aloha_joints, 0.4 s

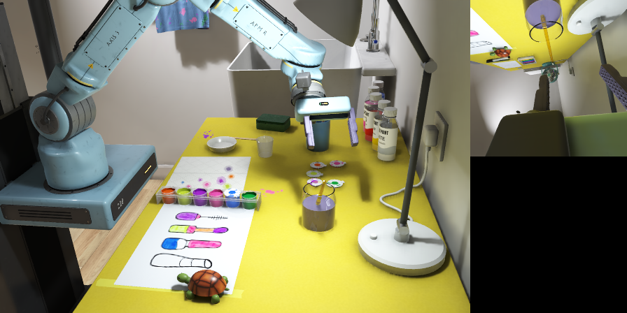R joints 8 41 21 93 -93 82 -77, 635 -84 170, 14 -73 -67, 98 20 0, 72. Torso joints 428. Camera 650 -877 510, -19 89 -42, 98 18 -6
[0.137, 0.712, 0.365, 1.631, -1.622, 1.435, -1.336, 1.00, 0.428]

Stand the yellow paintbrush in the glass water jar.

[0.106, 0.685, 0.369, 1.622, -1.603, 1.480, -1.368, 1.00, 0.428]
